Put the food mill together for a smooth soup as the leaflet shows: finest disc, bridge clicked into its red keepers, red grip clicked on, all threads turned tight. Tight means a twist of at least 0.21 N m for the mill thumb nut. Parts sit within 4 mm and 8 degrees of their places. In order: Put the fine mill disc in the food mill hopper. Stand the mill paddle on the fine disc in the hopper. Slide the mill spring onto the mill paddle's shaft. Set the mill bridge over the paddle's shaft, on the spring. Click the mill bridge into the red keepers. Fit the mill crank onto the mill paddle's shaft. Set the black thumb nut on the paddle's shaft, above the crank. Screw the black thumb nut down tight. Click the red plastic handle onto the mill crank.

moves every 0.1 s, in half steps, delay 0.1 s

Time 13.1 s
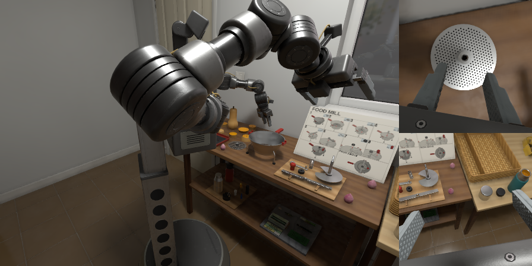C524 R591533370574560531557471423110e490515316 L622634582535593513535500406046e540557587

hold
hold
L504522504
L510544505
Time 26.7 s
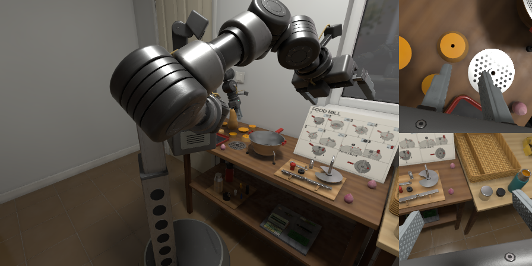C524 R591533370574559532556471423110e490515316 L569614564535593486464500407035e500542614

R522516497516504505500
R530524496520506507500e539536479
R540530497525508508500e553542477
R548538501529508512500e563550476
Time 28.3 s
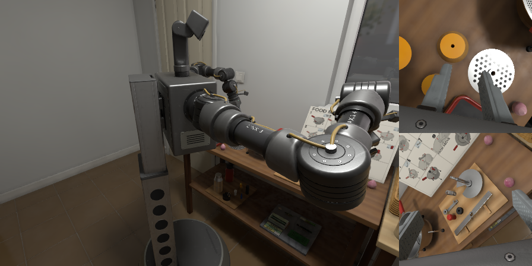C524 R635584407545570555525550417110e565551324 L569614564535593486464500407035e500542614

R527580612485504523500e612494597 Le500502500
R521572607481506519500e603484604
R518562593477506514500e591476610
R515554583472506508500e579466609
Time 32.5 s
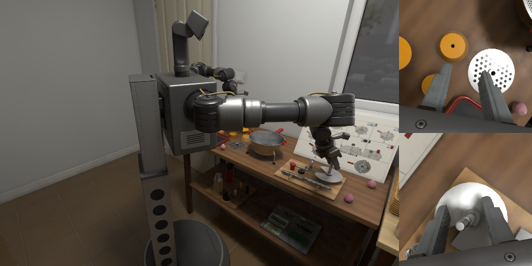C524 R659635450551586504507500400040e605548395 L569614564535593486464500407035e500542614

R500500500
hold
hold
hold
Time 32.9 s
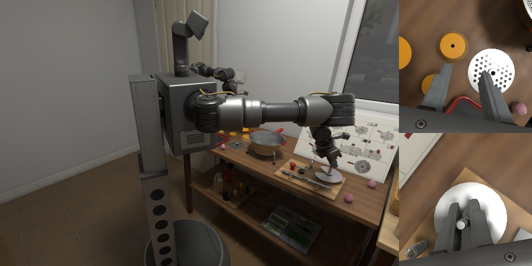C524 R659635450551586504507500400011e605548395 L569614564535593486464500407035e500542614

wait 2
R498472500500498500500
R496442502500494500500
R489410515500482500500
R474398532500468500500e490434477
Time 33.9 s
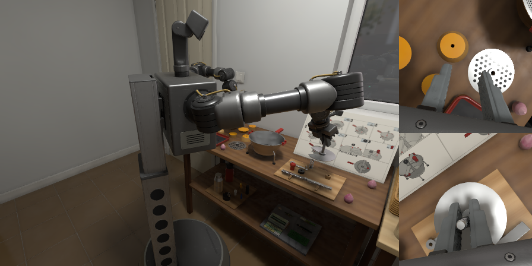C524 R647608464546586524548500412011e603531390 L569614564535593486464500407035e500542614

R410468596500428502500
R408472598502426502500
R406476596502426502500e500488530
R404476596500426500500e499484542
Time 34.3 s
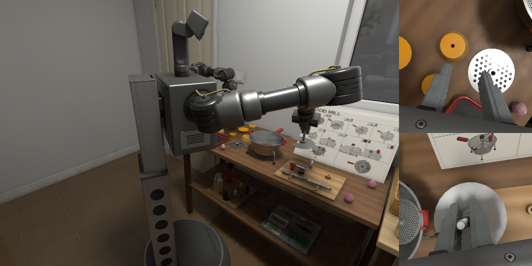C524 R631603481530586541580500440011e603529392 L569614564535593486464500407035e500542614

R404476596500428500500e497482554
R404480596500434500500
R410486592502444502500
R415496584502452500500
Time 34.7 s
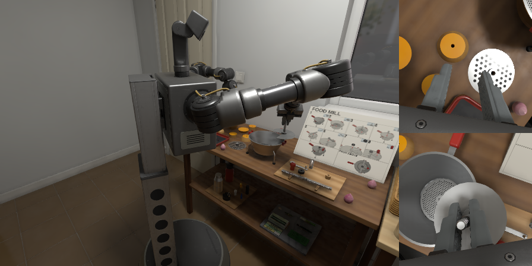C524 R610599502506586551599500488011e602526406 L569614564535593486464500407035e500542614

R436510562500466500500
R458522539500478500500
R481518517500490502500
hold
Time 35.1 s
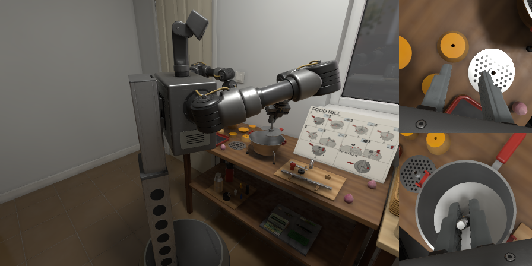C524 R601602512496586551600500506011e602528415 L569614564535593486464500407035e500542614

hold
R500500498
hold
R494512504
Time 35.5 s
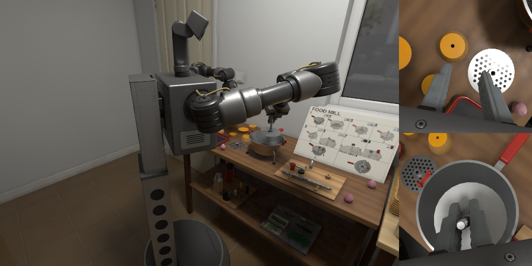C524 R601602511496586551600501506011e602528415 L569614564535593486464500407035e500542614

R485532513
R481558517
R483576515
R490578507
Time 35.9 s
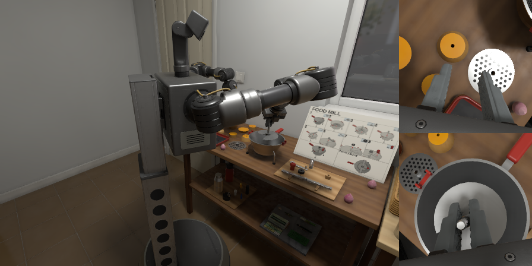C524 R598610514496586551600501506011e602532418 L569614564535593486464500407035e500542614

R494570502
R500552500
R500534500
R500520500e500506502
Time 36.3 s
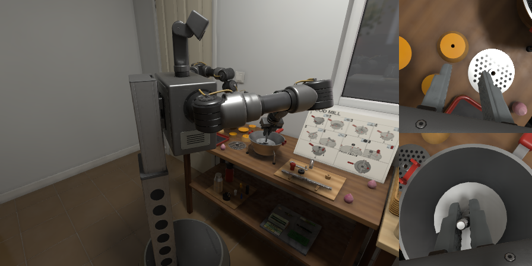C524 R597624515496586551600501506011e603543421 L569614564535593486464500407035e500542614

R498518498
R500516498500500498500
R500516500
R500512500
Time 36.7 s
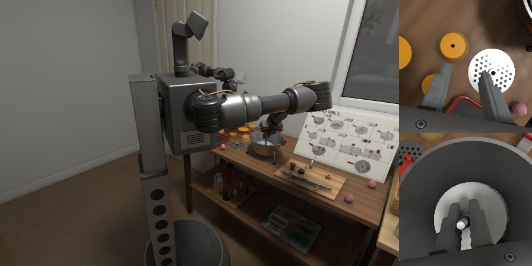C524 R597627515497586551600500506011e603545421 L569614564535593486464500407035e500542614

hold
hold
R500500498
hold
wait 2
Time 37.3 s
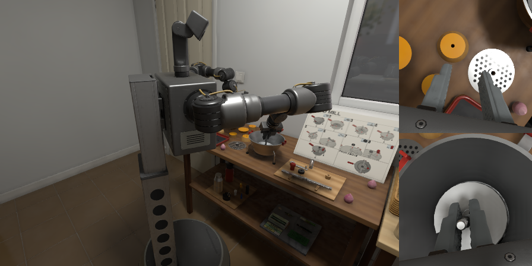C524 R597628515497586551600500506011e603545421 L569614564535593486464500407035e500542614

R500500500500500500514
hold
hold
hold
hold
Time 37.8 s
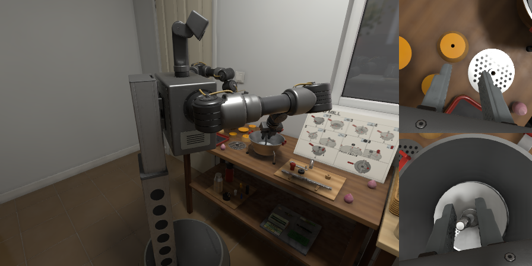C524 R597628515497586551600500506025e603545421 L569614564535593486464500407035e500542614

hold
R499474492
R501448486
R501430480
R501424480500504500500
R502412476500514502500
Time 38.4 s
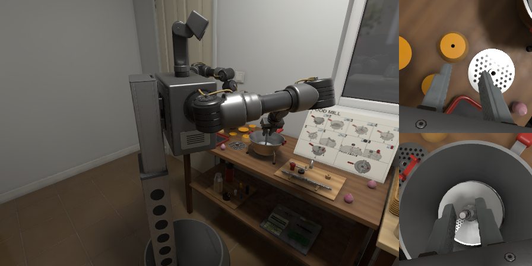C524 R597618512497586551600500506025e603537417 L569614564535593486464500407035e500542614

R506398472500524502517
R516396461500534500500
R527408448500542500500
R550454435500548500500e491456448
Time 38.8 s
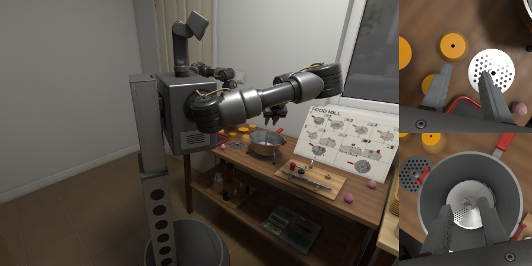C524 R599598505506586551599500488042e601524408 L569614564535593486464500407035e500542614

R571508423500552500500
R583552422498554500500
R583572426498556500500
R578578431500554500500
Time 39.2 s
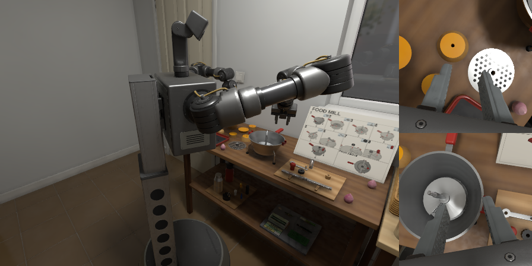C524 R611599492522586547590500457042e602524401 L569614564535592486464500407035e500542614

R574578433500552500500
R576580431500552500500
R574580435500548498500
R568582441500542498500e508550495
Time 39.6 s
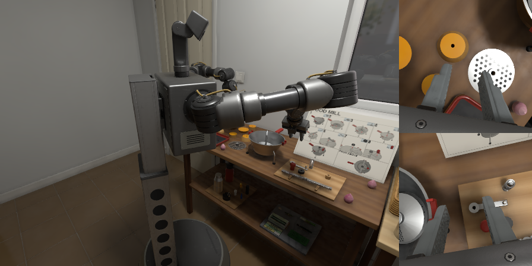C524 R626615479537586536569501427042e604534396 L569614564535592486464500407035e500542614

R559580454500534500500e506546502
R544570469500524500500
R527554484500516498500
R512530495
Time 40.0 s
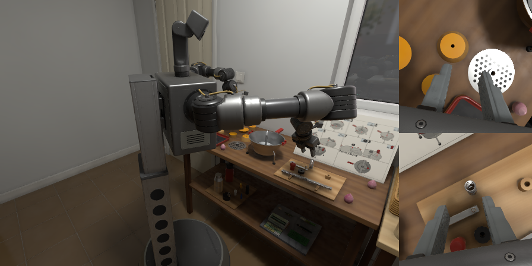C524 R639632468545586525548501412042e605546396 L569614564535593486464500407035e500542614

R504510500
R500498500500500500500
hold
hold
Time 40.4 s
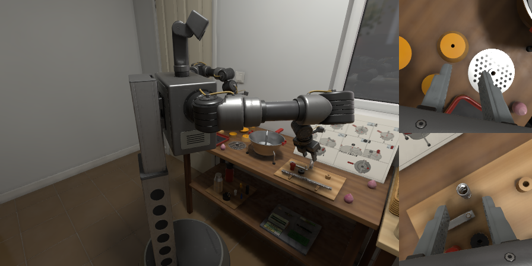C524 R640634468546586524546500411042e605547396 L569614564535593486464500407035e500542614

hold
R513520509
R527542516
R531554518
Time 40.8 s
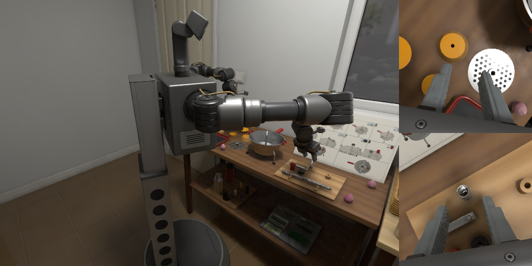C524 R643638470546586524546500411042e606550398 L569614564535592486464500407035e500542614

R529550516
R521540513
R514526507
R506512504
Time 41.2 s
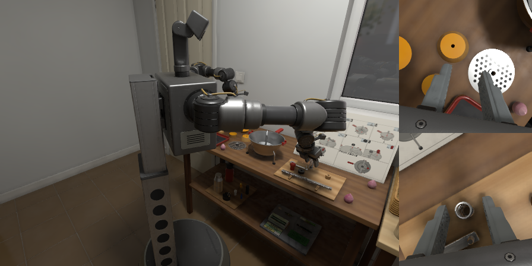C524 R647646472546586524546500411042e605555402 L569614564535593486464500407035e500542614

hold
hold
R500500500500500500466
hold
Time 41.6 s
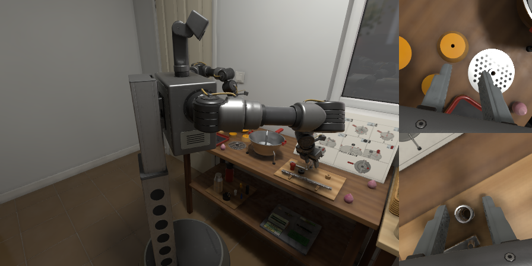C524 R648647472546586524546500411042e605557402 L569614564535593486464500407035e500542614

hold
hold
hold
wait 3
R500474500
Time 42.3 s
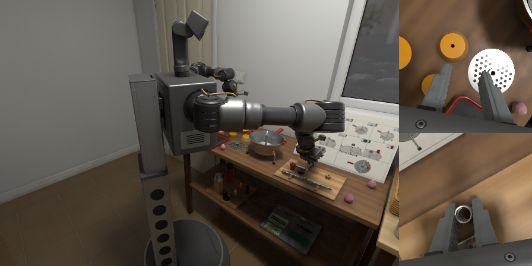C524 R648647472546586524546500411018e605557403 L569614564535593486464500407035e500542614

R498446502500498500500
R491418511500494500500
R477408522500490500500e498434498
R460406539500484500500
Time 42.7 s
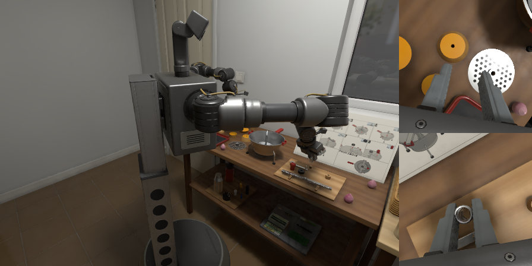C524 R647636474545586525548500412018e606551401 L569614564535593486464500407035e500542614

R445414554500480500500
R432428565498478500500
R424442571498478500500
R419454577500478502500
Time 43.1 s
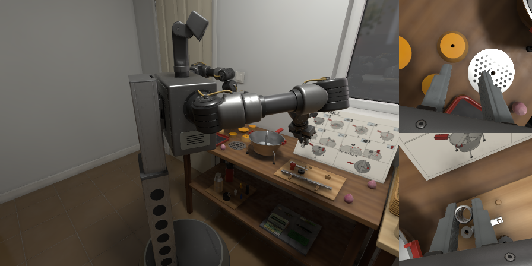C524 R633618486541586531561500421018e604537407 L569614564535593486464500407035e500543614

R419460579500476502500
R417464580500476500500e486468563
R417464580500478500500e482466567
R421468575500482500500
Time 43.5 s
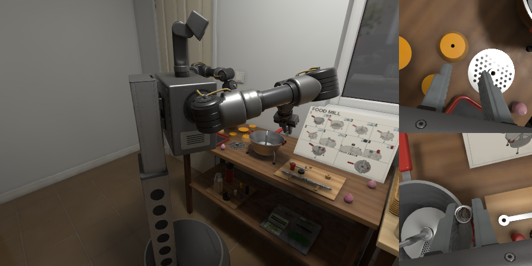C524 R619611501536586537572500430018e603532416 L569614564535593486464500407035e500542614

R426470569500486500500
R441476556500490500500
R459482541500492502500
R479490519
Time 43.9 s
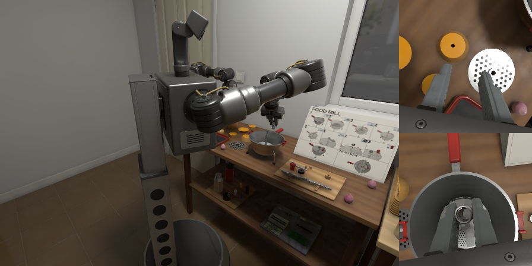C524 R605606514532586540578500438018e598527431 L569614564535593486464500407035e500542614

R492496507
hold
hold
hold
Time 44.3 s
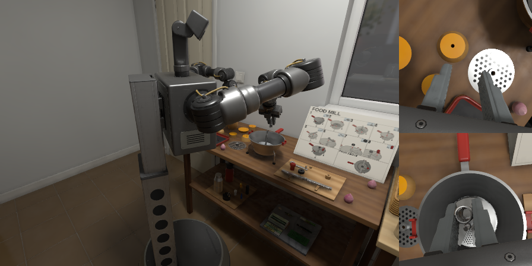C524 R604605515531586540579500438018e598527431 L569614564535593486464500407035e500542614

R481506489
R467514482
R469530484500500498500
R485544491
R494544496500500500500
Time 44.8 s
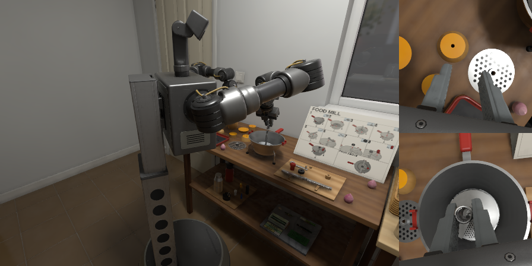C524 R599608513532586540578500438018e598528431 L569614564535593486464500407035e500542614

R500534498
R500516500
hold
hold
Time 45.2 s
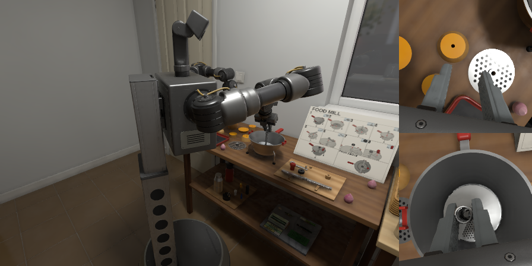C524 R599615512532586540578500438018e599533432 L569614564535593486464500407035e500542614

R500500500
hold
R500502498
R500504498
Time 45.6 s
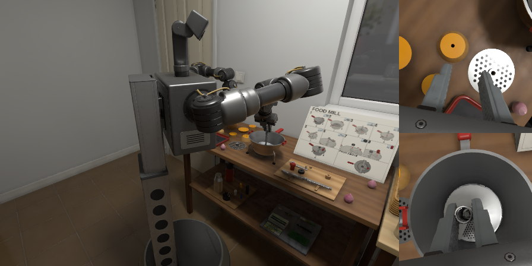C524 R599615513532586540578500438018e599533432 L569614564535593486464500407035e500542614

R500506498
R500508500
R500508500
R500508500
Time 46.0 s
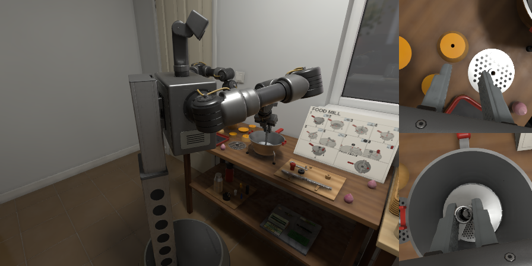C524 R598616512532586540578500438018e599534432 L569614564535593486464500407035e500542614

R500506500
hold
hold
hold
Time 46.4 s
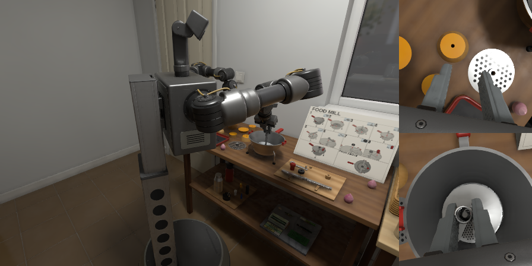C524 R599617512532586540578500438018e599535432 L569614564535593486464500407035e500542614

R500526500e500512504
R500552500
R500568498
R500562500
R500548500
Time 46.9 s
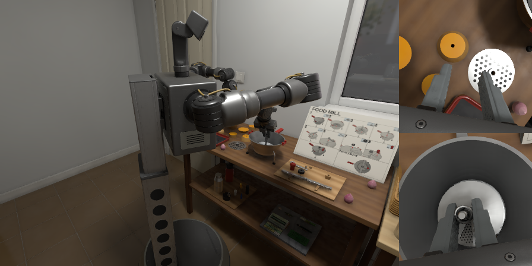C524 R599626512532586540578500438018e600540433 L569614564535593486464500407035e500542614

R498530500
R500512498
R500504498
hold
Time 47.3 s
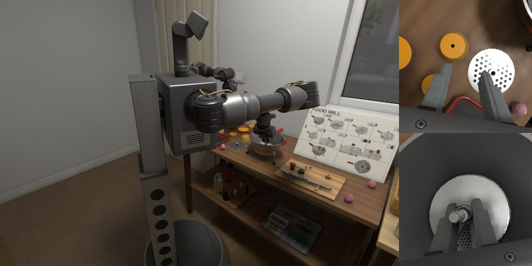C524 R598633512532586540578500438018e600546434 L569614564535593486464500407035e500542614

hold
R500500500500500500515
hold
hold
hold
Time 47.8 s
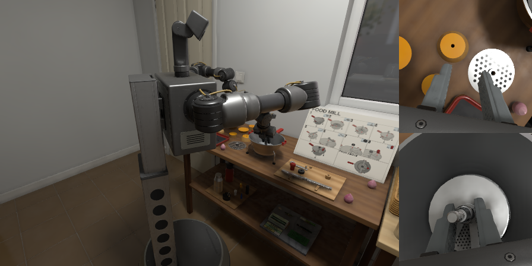C524 R599633512532586540578500438030e600546434 L569614564535593486464500407035e500542614

hold
hold
R494474494
R491450489
R489430485500498500500
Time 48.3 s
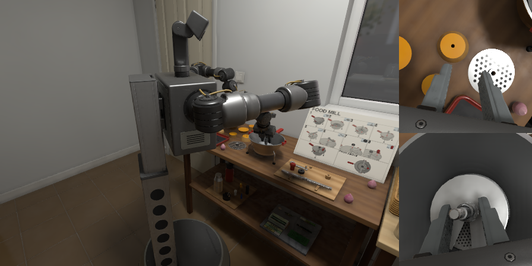C524 R598628511532586540578500438033e600543433 L569614564535593486464500407035e500542614

R487426483500496500500
R486414475496486502500
R490408463494472504512e502424438
R504412440492460505500
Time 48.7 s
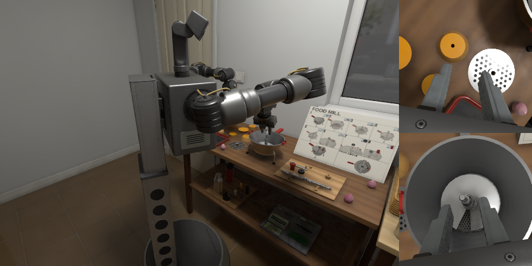C524 R595614508529586541582500443033e600534429 L569614564535593486464500407035e500542614

R517426419490454505500
R534456402488448505500
R545484395486442505500
R555512394484438505500
